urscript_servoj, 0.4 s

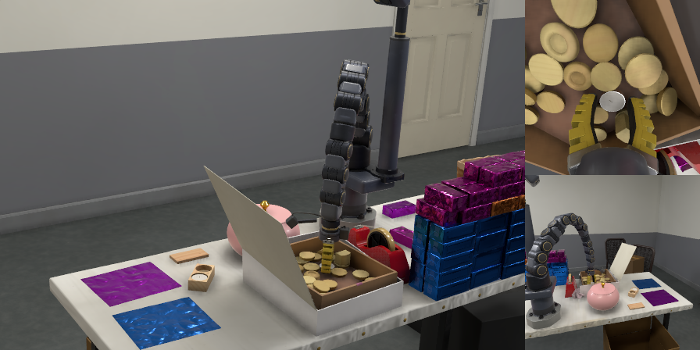R joints -41 16 -4 28 17 6 73, 272 253 54, 1 -1 -100, -67 -74 0, 43. Camera 1398 1621 894, -53 -78 -33, -84 55 4
servoj([-0.7123, 0.2854, -0.0762, 0.4951, 0.3035, 0.1044, 1.2781])
rq_move(129)

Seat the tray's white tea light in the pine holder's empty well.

servoj([-0.7105, 0.2861, -0.0773, 0.4937, 0.3034, 0.1057, 1.2787])
rq_move(178)
